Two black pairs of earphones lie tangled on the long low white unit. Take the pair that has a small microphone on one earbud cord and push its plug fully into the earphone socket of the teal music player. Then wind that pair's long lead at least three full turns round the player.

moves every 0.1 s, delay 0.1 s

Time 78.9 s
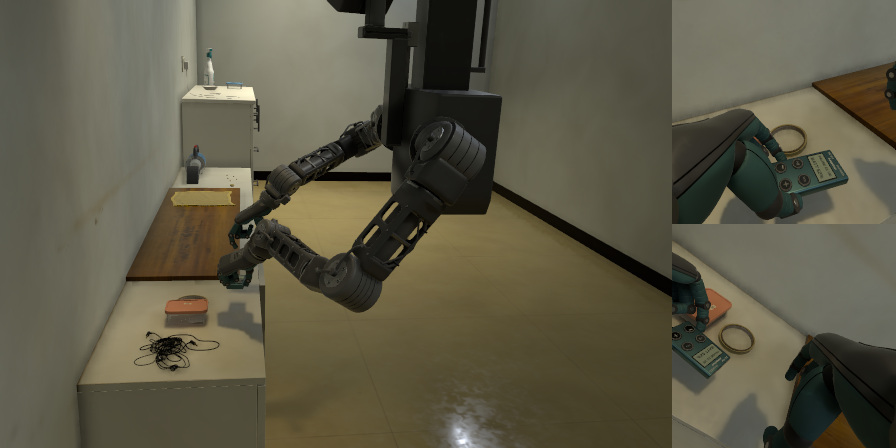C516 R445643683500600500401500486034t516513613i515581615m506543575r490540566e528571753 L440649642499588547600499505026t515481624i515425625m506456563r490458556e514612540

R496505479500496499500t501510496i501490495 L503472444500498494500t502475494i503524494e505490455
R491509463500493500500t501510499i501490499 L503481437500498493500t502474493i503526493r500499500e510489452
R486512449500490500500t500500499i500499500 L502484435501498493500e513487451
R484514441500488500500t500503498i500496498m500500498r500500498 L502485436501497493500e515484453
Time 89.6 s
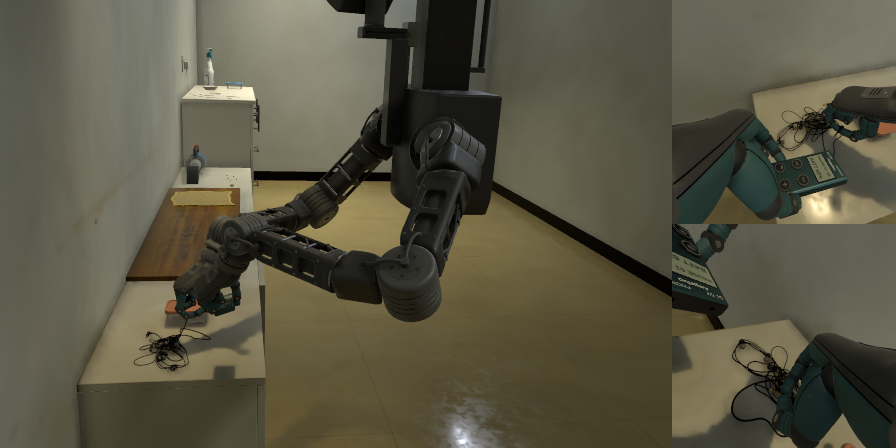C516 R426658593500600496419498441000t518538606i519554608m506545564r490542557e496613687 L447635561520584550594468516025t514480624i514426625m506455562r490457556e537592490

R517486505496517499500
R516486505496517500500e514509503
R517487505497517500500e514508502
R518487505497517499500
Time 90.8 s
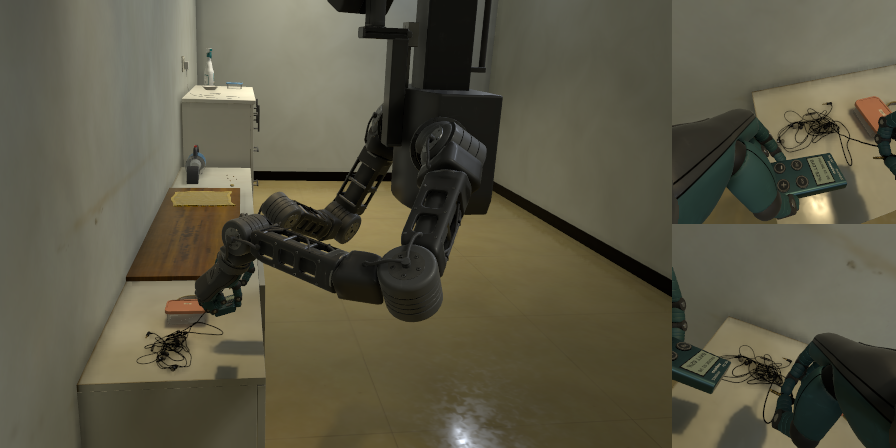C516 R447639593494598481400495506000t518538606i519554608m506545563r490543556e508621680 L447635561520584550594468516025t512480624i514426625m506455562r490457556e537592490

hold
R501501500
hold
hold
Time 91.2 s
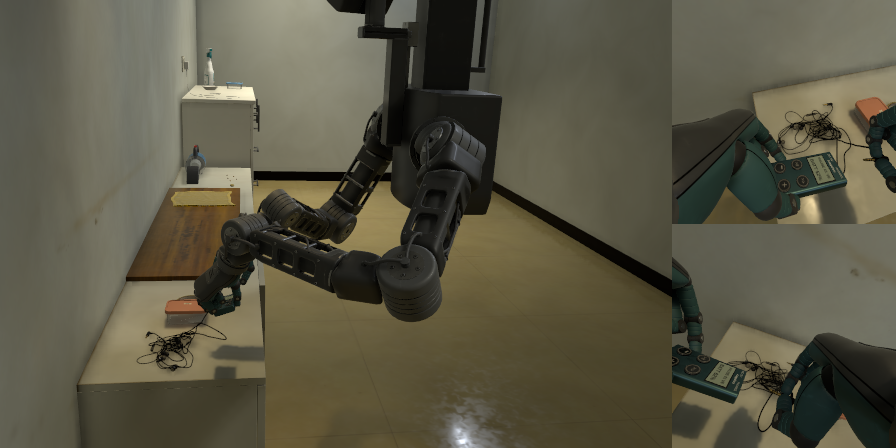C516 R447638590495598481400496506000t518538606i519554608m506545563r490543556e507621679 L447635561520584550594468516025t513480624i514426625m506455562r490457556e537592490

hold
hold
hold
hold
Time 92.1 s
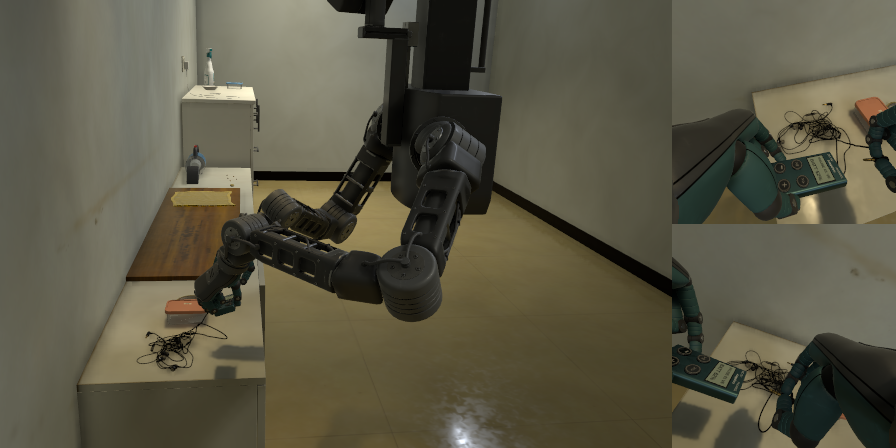C516 R447638590495598481400496505000t518538606i519554608m506545563r490543556e507621679 L447635561520584550594468516025t513480624i514426625m506455562r490457556e537592490

R504503495
R505504493500501500500
R505503492500501500500
R504504493
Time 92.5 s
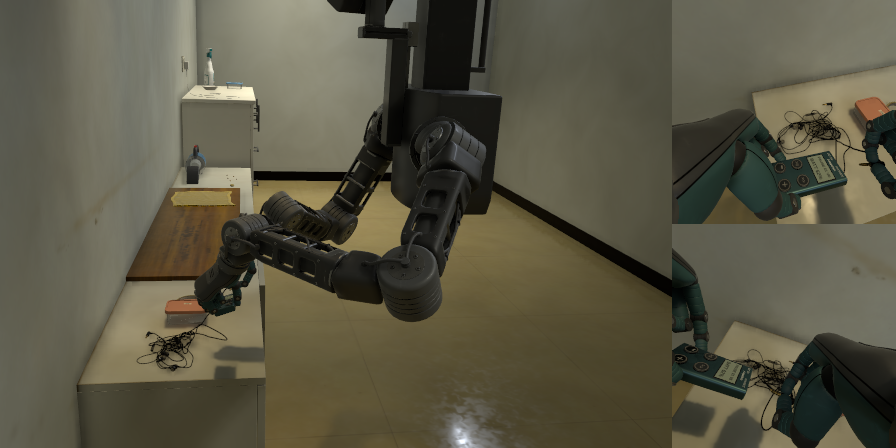C516 R448639588494598481400496507000t518538606i519554608m506545563r490543556e508621677 L447635561520584550594468516025t514480624i514426625m506455562r490457556e537592490

R503503494500501500500
R503502496
R502501498
hold
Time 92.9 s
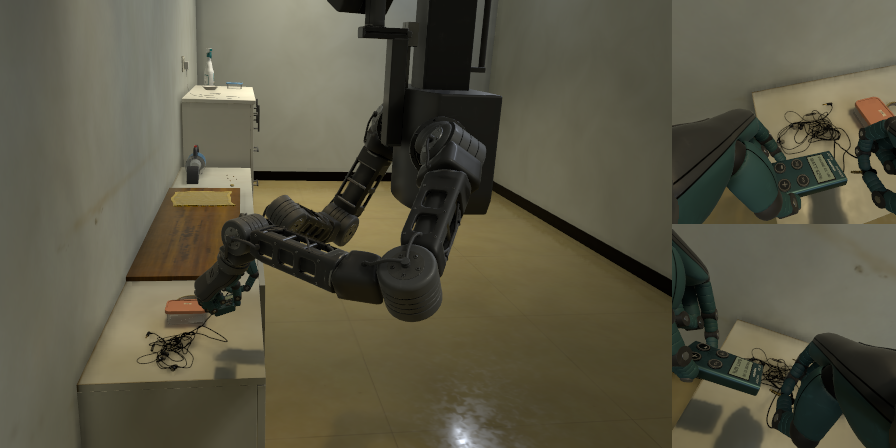C516 R450640586494598481400496508000t518538606i519554608m506545563r490543556e509621675 L447635561520584550594468516025t514480624i514426625m506455562r490457556e537592490

hold
hold
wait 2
R499499496
R498498492
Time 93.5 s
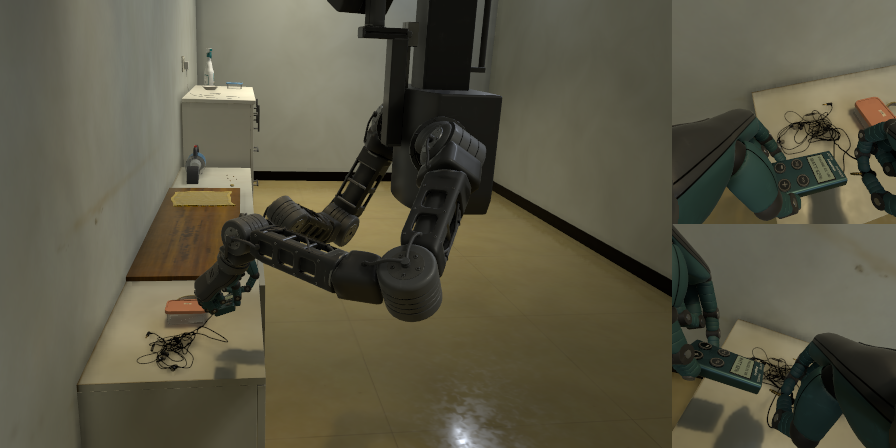C516 R450640586494598481400496508000t518538606i519554608m506545563r490543556e509621675 L447635561520584550594468516025t514480624i514426625m506455562r490457556e537592490

R499498491
R500500493
R502500496
hold
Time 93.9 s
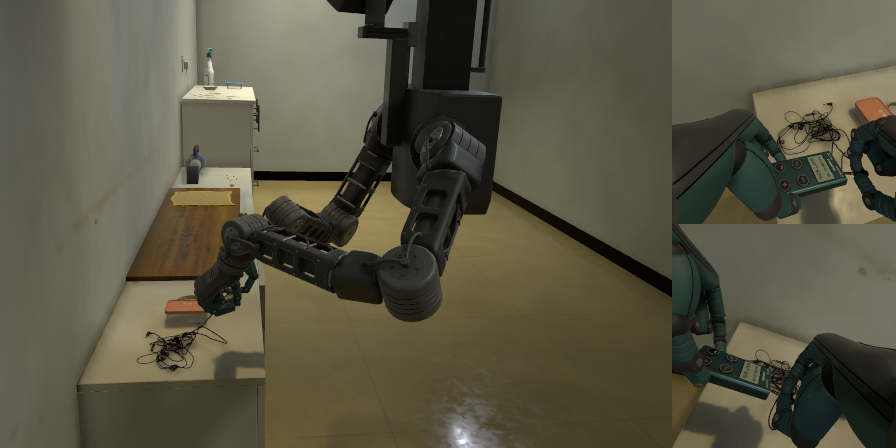C516 R450640583494598481400496508000t518538606i519554608m506545563r490543556e508621672 L447635561520584550594468516025t514480624i514426625m506455562r490457556e537592490

R502499499
R502499499
R502499499
R502499499 Lt505475494
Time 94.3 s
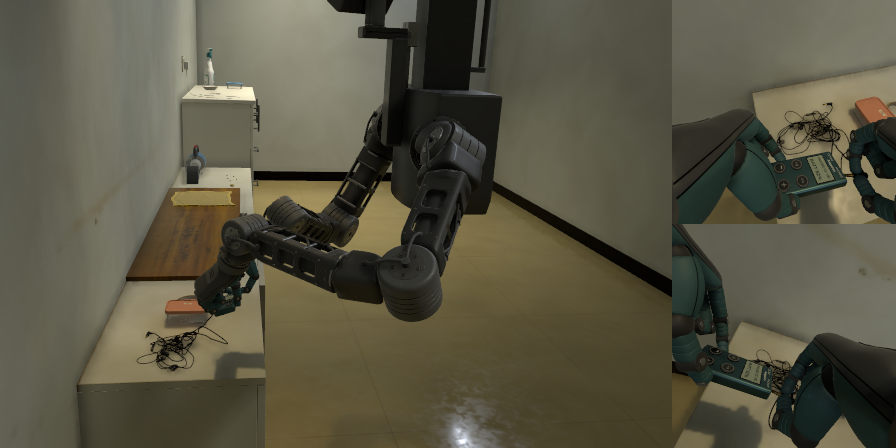C516 R450640582494598481400496508000t518538606i519554608m506545563r490543556e509621672 L447635561520584550594468516025t513480624i514426625m506455562r490457556e537591490

R502499499499498500500
R501499499498495500500
R498500499497491500500
R496501498496489500500
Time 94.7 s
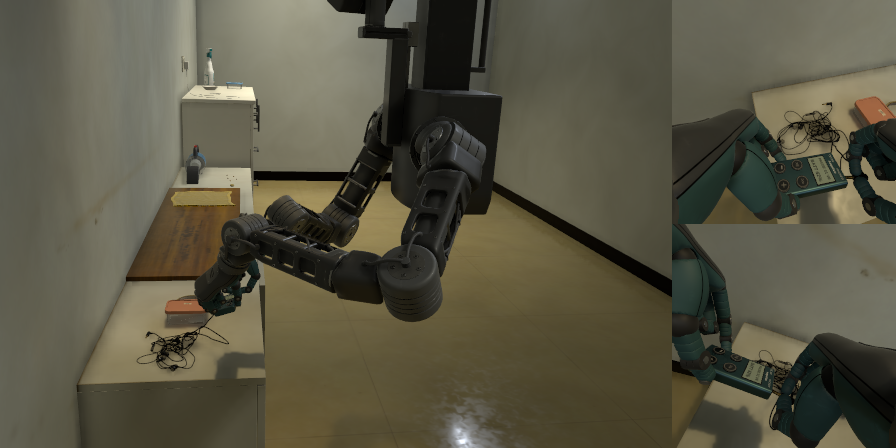C516 R451639582495598479400496503000t518538606i519554608m506545563r490543556e508621674 L447635561520584550594468515025t512481624i514426625m506455562r490457556e537591490

R495501497496489501500
R496501497496489501500 Lt507474493i504525493
R497500497
Re496498504
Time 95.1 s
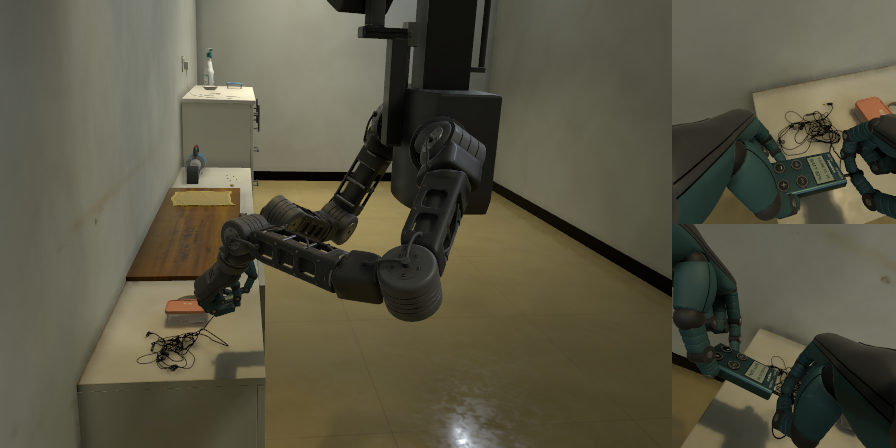C516 R450640581498597474401495489000t518538606i519554608m506545563r490543556e508621678 L447635561520584550594468516025t513481624i514426625m506455562r490457556e537591490

hold
hold
R501500497500500501500 L500500502501500499500
R501500495500500503500 L500501502501500497500
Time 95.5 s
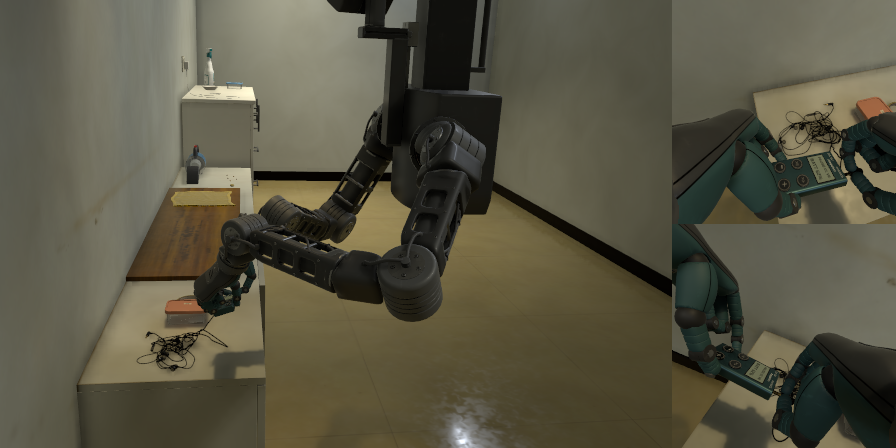C516 R449640581498596473401495488000t518538606i519554608m506545563r490543556e507620679 L447635560520584550594468516025t514480624i515425625m506455562r490457556e537591490

R501499494499500507500 L500501502501499492500
R501498494499501512500 L499502503501499487500
R501499495499501516500 L498503504502499483500
R501500496499501519500 L499503503502499480500
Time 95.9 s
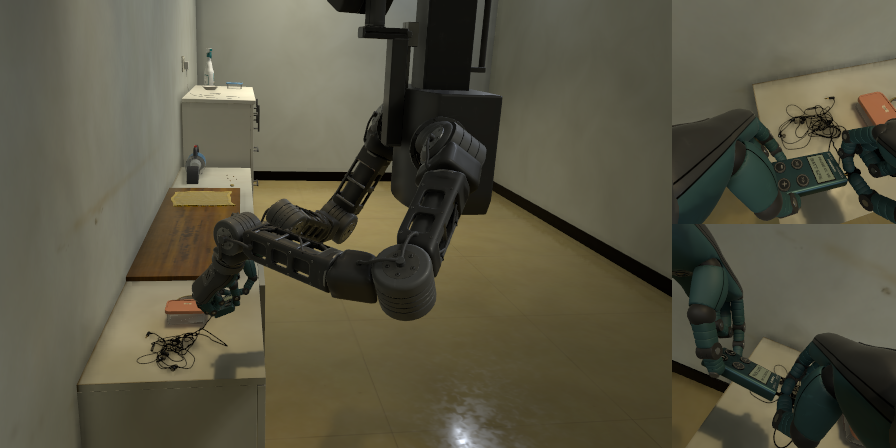C516 R449640579486595472402483488000t518538606i519554608m506545563r490543556e509621681 L447636560530580551588456517025t513480624i515425625m506455562r490457556e532592493

R501500496499501521500 L499503503502499479500
R502500496498502521500 L499503504502499478500e473499517
R501500496498502521500 L500504504502499477500
R501499496498501522500e506502503 L500503504502499477500
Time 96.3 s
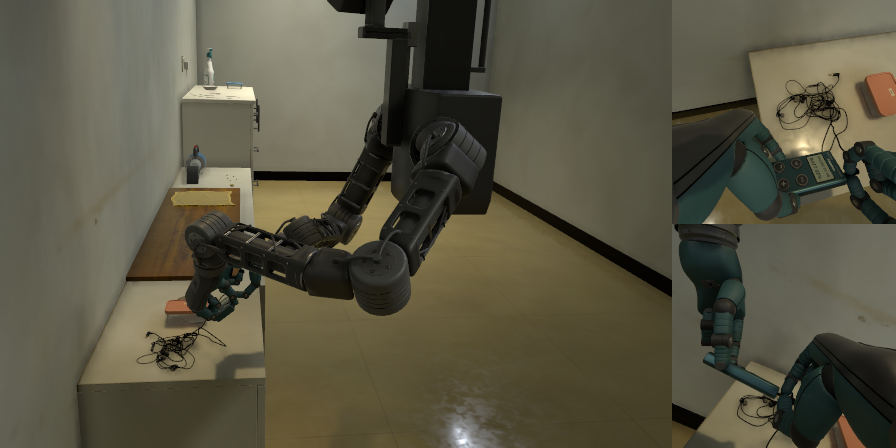C516 R449639579463588471409459490000t518538606i519554608m506545563r490543556e512623683 L447637560549568554574434517025t513480624i515425625m506455562r490457556e524592497

R501499495499501521500e504501501 L500503504502499478500
R502500496499501520500e503501499 L500503505502499480500t507476494
R502500496499501517500t503524481i506476478 L501503505502499482500
R502500496499501514500 L501502504501500485500
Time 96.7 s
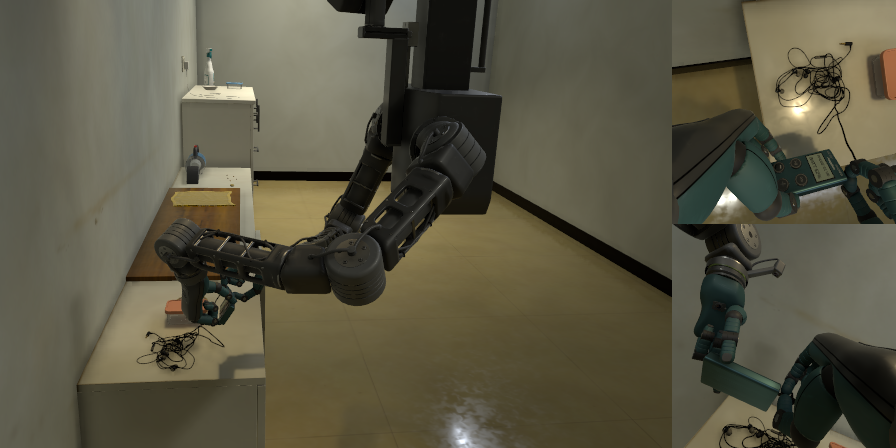C516 R448639578437571469427432493000t517538606i519554609m506545563r490543556e515624685 L447638560568546557547413515025t513479624i515425625m506455562r490457556e512592507

R501500498499500509500 L501500504501500491500
R501500501
R501500501
hold
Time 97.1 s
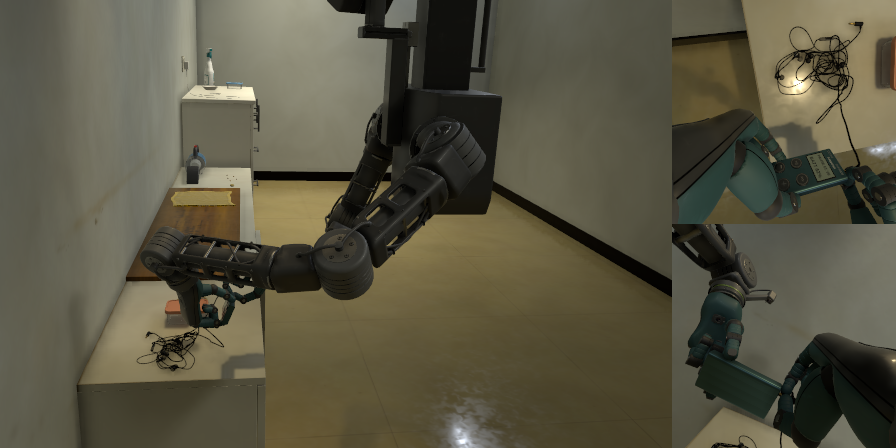C516 R448639579430564469434425494000t517538606i519554608m506545563r490543556e515624686 L448638560572538558537408514025t514480624i515425625m506455562r490457556e510591509

hold
hold
Rt503519488i505480485
Rt501507497i502492496
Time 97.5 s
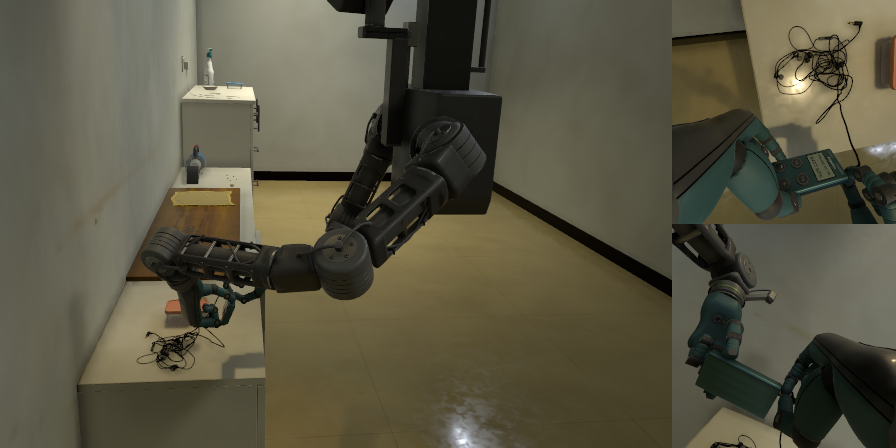C516 R448639579430564469434425494000t517538606i519554609m506545563r490543556e515624686 L448638560572538558537408514025t515480624i515425625m506455562r490457556e510591509

Rt500499500i500501500
Rt500497500i499503500
Rt500495500i499505500
Rt501491502i499510499m500499505r500498504
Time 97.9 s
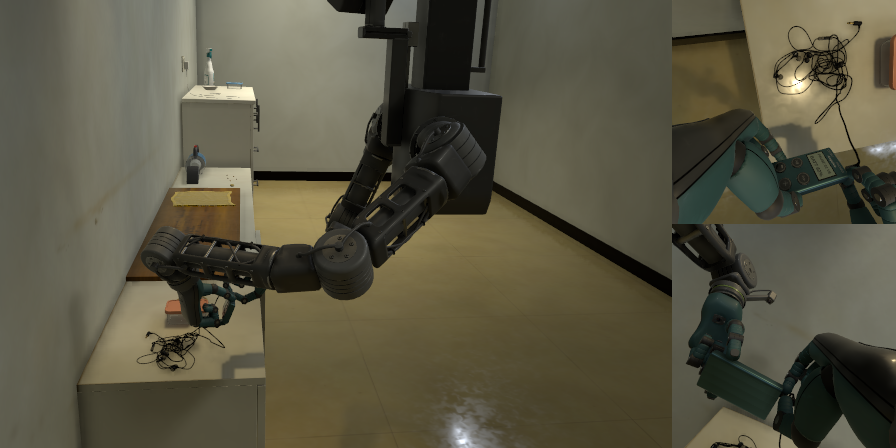C516 R448639579430564469434425494001t517535606i518557609m506545563r490543556e515624686 L448638560572538558537408514025t516480624i515425625m506455562r490457556e510591509

Rt501495500i499509498m500500506r500499505
Ri499507498m500500506r500499505
R500499500i499504499m500500506r500499505
Ri500501500m500499505r500499505
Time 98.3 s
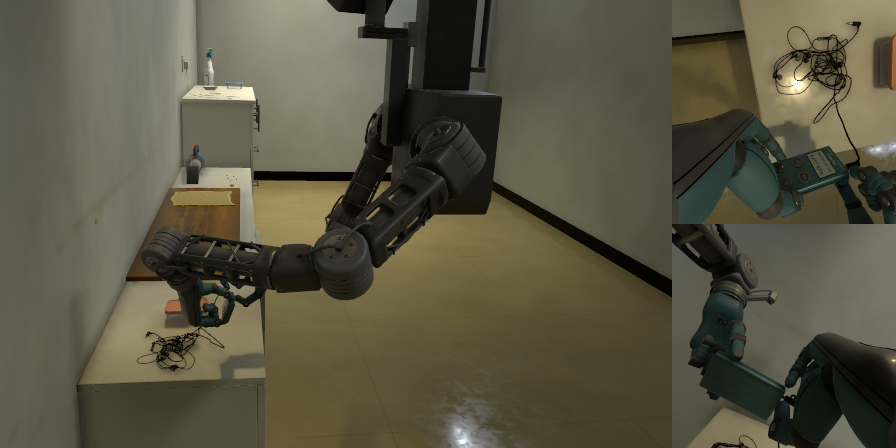C516 R448638579430564469434425494010t518530606i517566607m506545569r490542561e515624686 L448638561572538558537408514025t518480624i515425625m506455562r490457556e510591509

Ri500497501m500499504r500499504
Lt500476494
hold
Ri500498500
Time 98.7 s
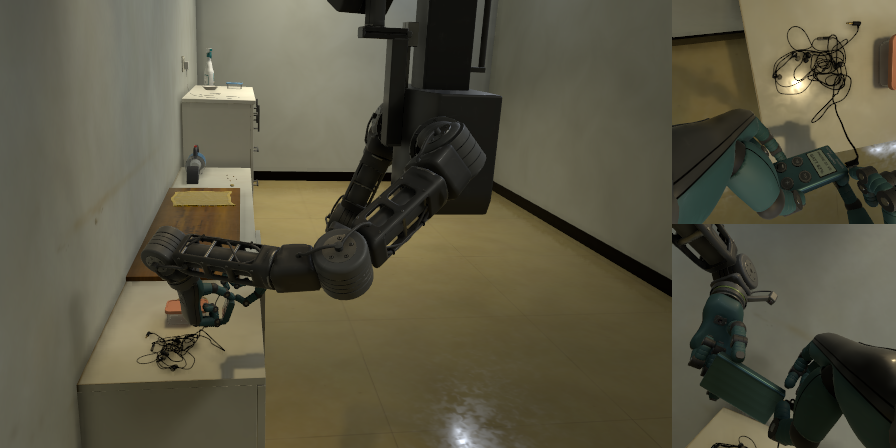C516 R448638579430564469434425494009t518530606i518564608m506544574r490540566e515624686 L448638561572538558537408514025t519480624i515425625m506455562r490457556e510591509

Lt499476494
hold
hold
hold
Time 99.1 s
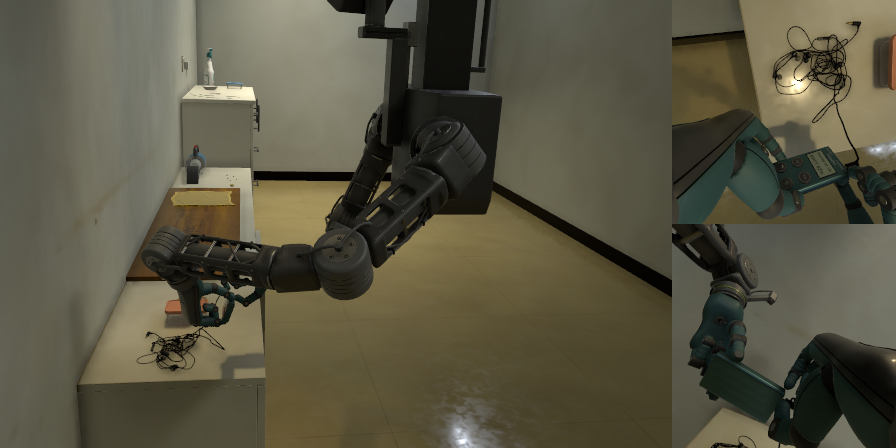C516 R448638579430564469434425494008t518531606i518563608m506544574r490540566e515624686 L448637561572538558537408514025t517480624i515425625m506455562r490457556e510591509

hold
R502499503 Lt500467490i504534489
R503498505 Lt501465488i505536487
R502498510 Lt501465488
R500499514 Lt501465488
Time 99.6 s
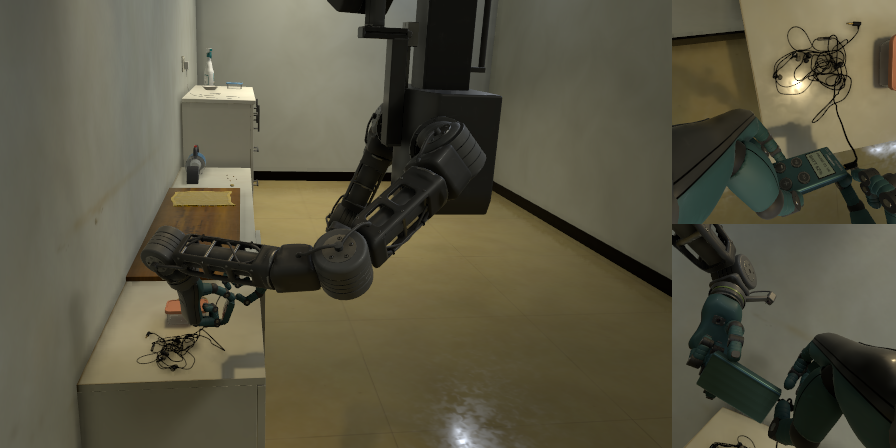C516 R449638580430564469434425495008t518531606i518563608m506544574r490540566e515624687 L448637561572538558537408514025t517480624i514425625m506455562r490457556e510591509

R497501516
R496502515
R497502510
hold
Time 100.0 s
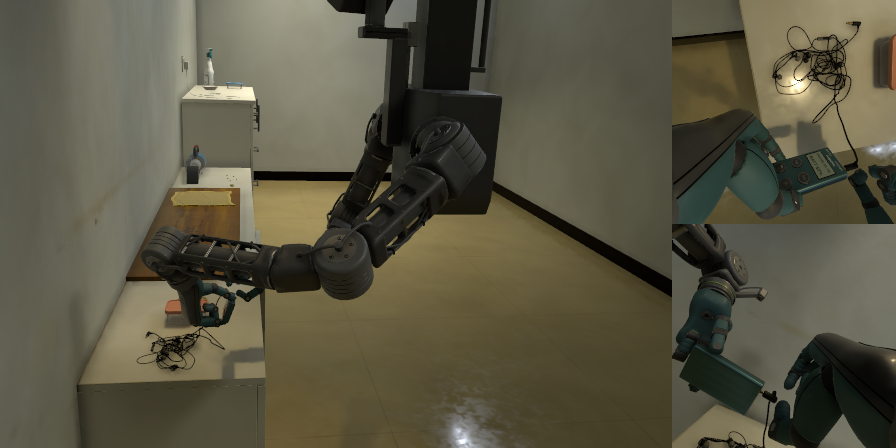C516 R448638586430564469434425494008t518531606i518563608m506544574r490540566e516623693 L448637561572538558537408514025t516479624i514425625m506455562r490457556e510591509

L500500500
hold
Lt500465488i506537487
hold
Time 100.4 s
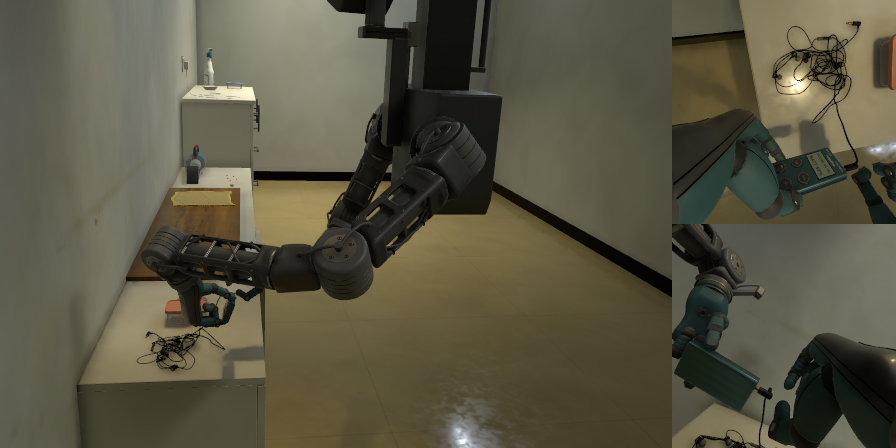C516 R448639587430564469434425494008t518531606i518563608m506544574r490540566e516623693 L448638561572538558537408514025t516479624i514425625m506455562r490457556e510591509

hold
L500501501
Lt506466488
L500500500
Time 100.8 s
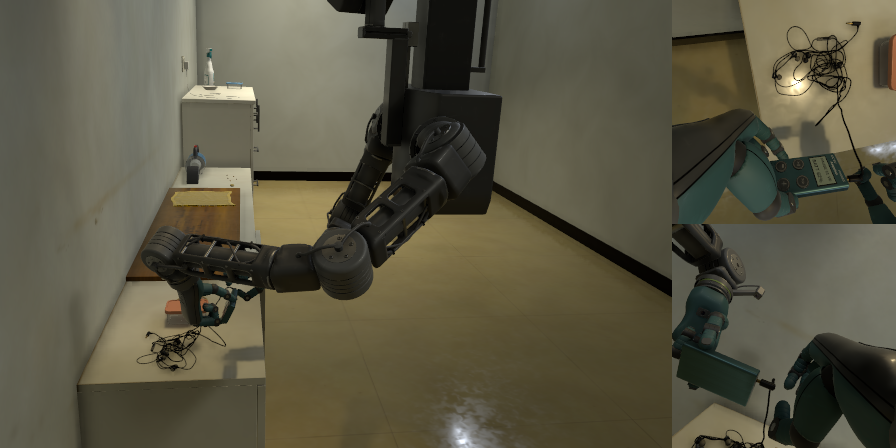C516 R448639587430564469434425495008t518531606i518563608m506544574r490540566e516623693 L448638561572538558537408514024t511479624i518425626m506455562r490457556e510592510

Lt508466488
hold
hold
hold
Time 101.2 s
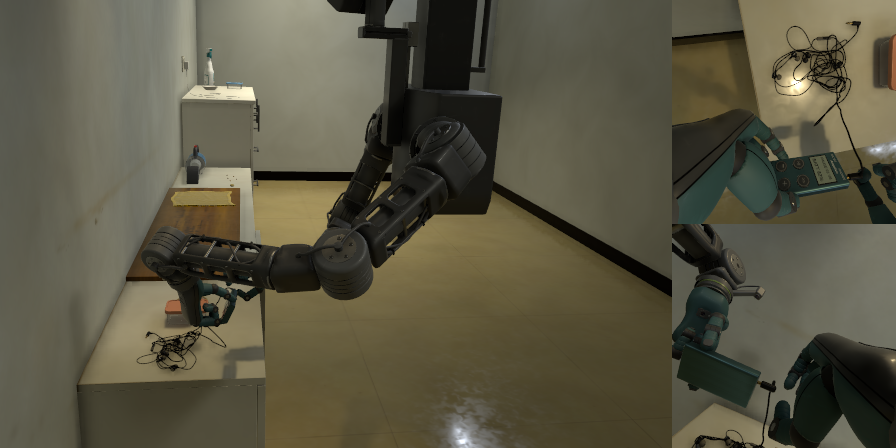C516 R448638587430564469434425495008t518531606i518563608m506544574r490540566e516623693 L448638561572538558537408514024t513479624i518425626m506455562r490457556e510592510

Lt507466488
Rt500504500i501495500
R500499500
Rt500504500i501495500
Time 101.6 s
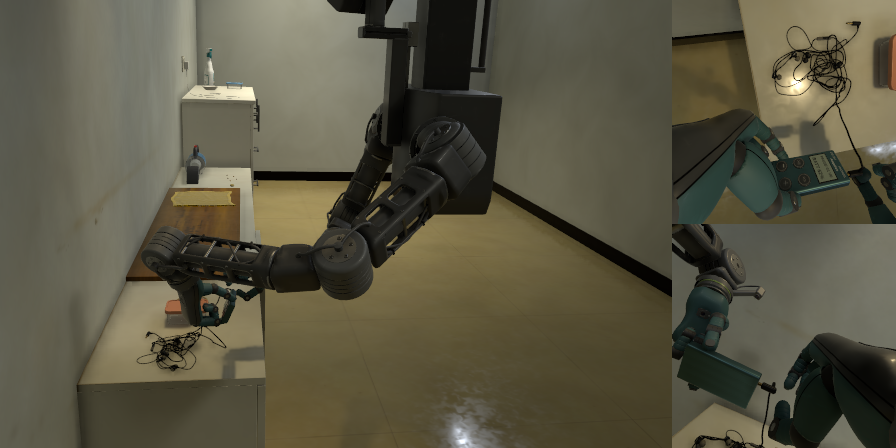C516 R448638587430564469434425494005t518532606i518561608m506544574r490540566e516623693 L448638561572538558537408514024t515479624i518425626m506455562r490457556e510592510

R501499500i500495500
Rt500502500i500495500
R500500499t500497500i501495500
R500500498t500499499i500498499
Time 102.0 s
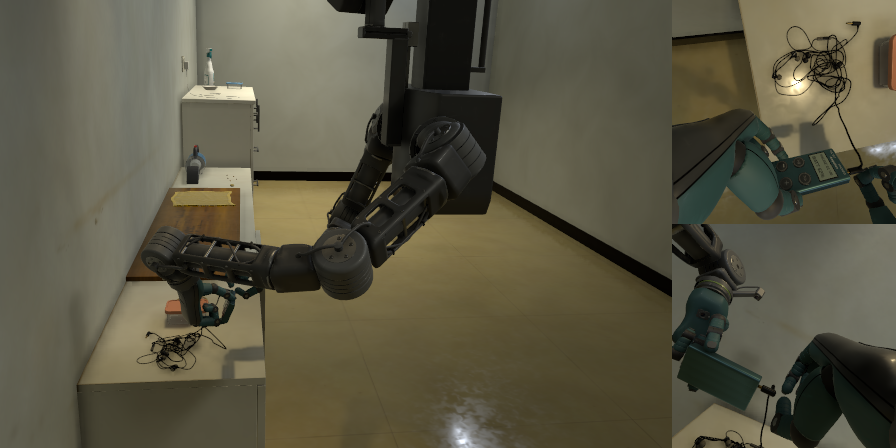C516 R448638587430564469434425495000t518536606i519555608m506544574r490540566e516623693 L448638561572538558537408514025t516479624i518425626m506455562r490457556e510591510

R500500496t501507496i502493495m500500498r500500498
R500500495t500504501i500498500m500500501r500499500
R500500493t500503501m500500501r500500501
R501500491t500502502r500500501 Lt506465488
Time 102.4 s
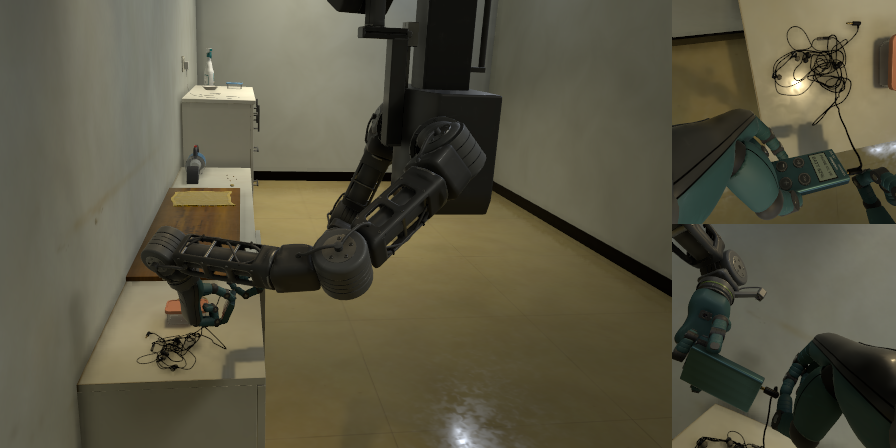C516 R448638586430564469434425495000t518538605i520550606m506544573r490540565e516623692 L448638561572538558537408514024t516479624i518425626m506455562r490457556e510591510

R501500491t500504500e496501492
R502500490t500505500e496500492
R502500490t500504497i501495497m500500499
R502500491t500501498i501496498m500500497r500500497
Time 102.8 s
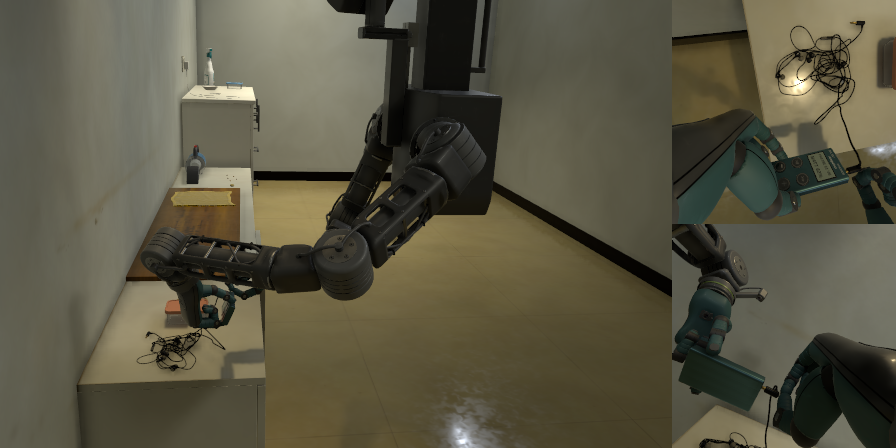C516 R448638584429564469434425495000t518540607i519553608m506544575r490540566e515623690 L448638560572538558537408515024t514479624i517425625m506455562r490457556e510591509

R502500492 Lt510466489i503536487
Rm500500497r500500497
Rt501504498i501495498m500500497r500501498
R502500494m500500498 Lt513466488
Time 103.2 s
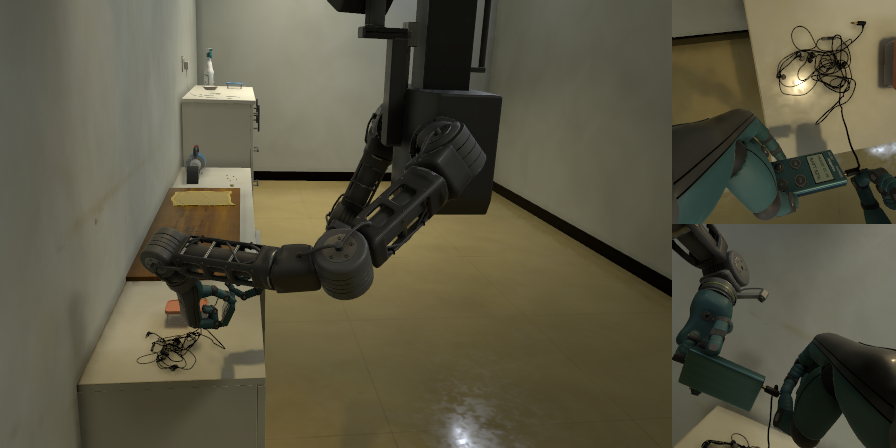C516 R448638583429564469434425495000t517540606i519551607m507544572r490540563e515623689 L448638559572538558537408515024t511479624i514425625m506455562r490457556e510591509

Rt501505498i501495498
R503500493t501506497i501495497
R503500491i501494497
R504500490t501507497m500500499r500500499
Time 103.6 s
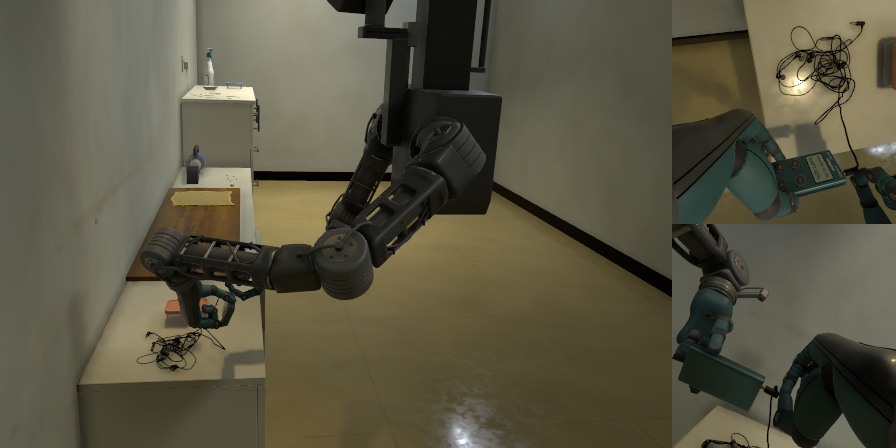C516 R448638583429564469434425495000t518540606i520550607m507544570r490541562e515623689 L448638559572538558537408515024t512479624i514425625m506455562r490457556e510591509

R504499489t501507497i500494497 Lt506466488
R504499488t500503499i498498499m500500497r500500497
Rt500501500i498501501m500500497
Rm500500498
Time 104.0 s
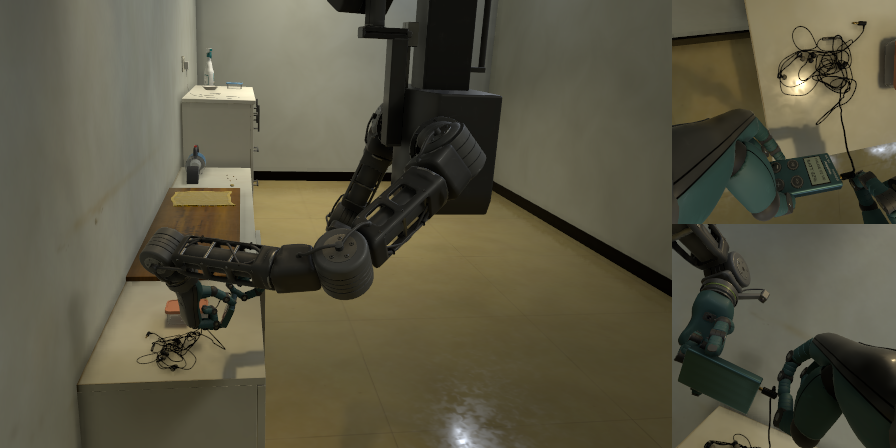C516 R448638581429564469434425495000t517540605i522549606m507544568r490541560e515623688 L448638559572538558537408515023t507477623i514423625m506455562r490457556e510591509

R502501494m500500501r500500501
Ri500499500
Lt513459483i509546481
Lt513457481i509548479
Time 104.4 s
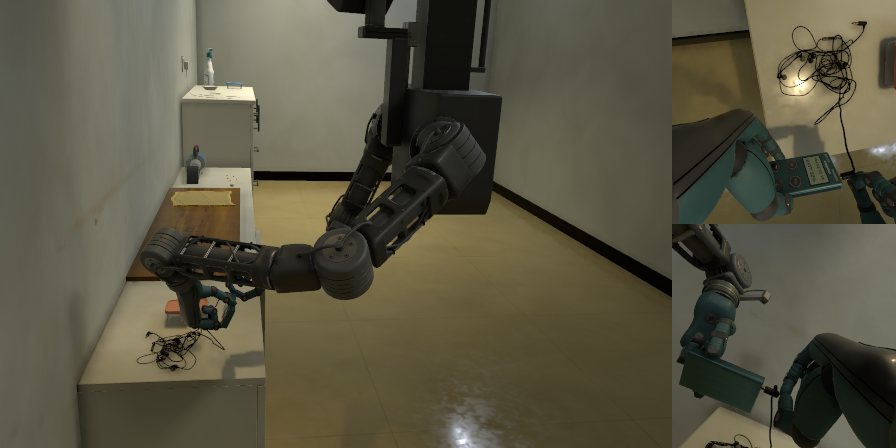C516 R448638581429564469434425495000t517540606i520551607m507544568r490541560e515624687 L448638559572538558537408515023t506477623i514423625m506455562r490457556e510591509

Lt513457481i509549478
R502501493 Lt514459482i510551477
R502501493 Lt514463484i510554476
R503500492
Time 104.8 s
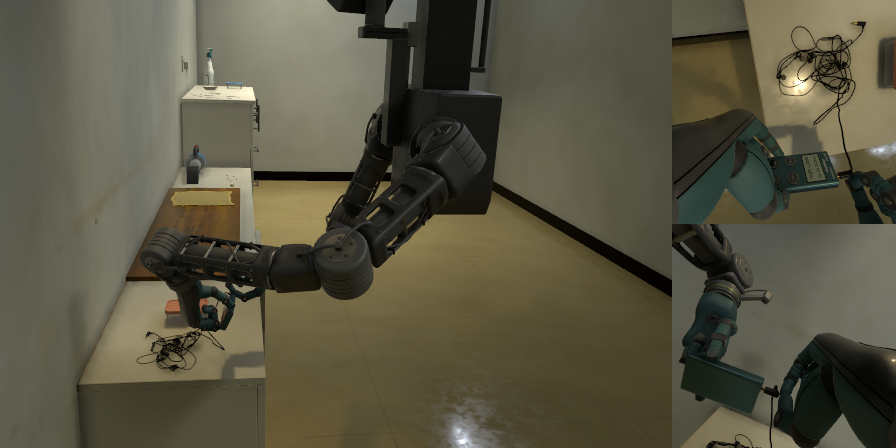C516 R448638581429564469434425495000t517540606i520551607m507544568r490541560e515624687 L448638559572538558537408515020t505471621i513418624m506455562r490457556e510591509

R503500491
R503500490
R502500490 Lt515463483i510554479
hold
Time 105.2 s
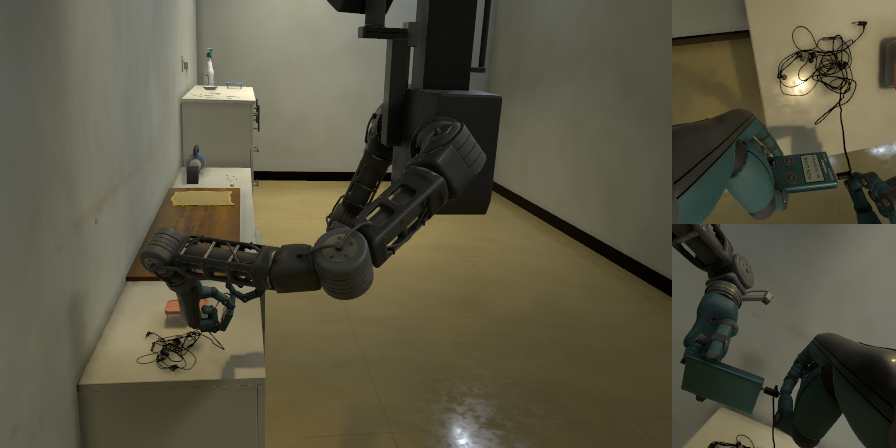C516 R449638580429564469434425495000t517540606i520551607m507544568r490541560e515624686 L448638559572538558537408516019t503470621i513417624m506455562r490457556e510591509

hold
R502501493
hold
R502501495 L501499509t515469487i509553483
R502501498 L501499511t515471489i508551485
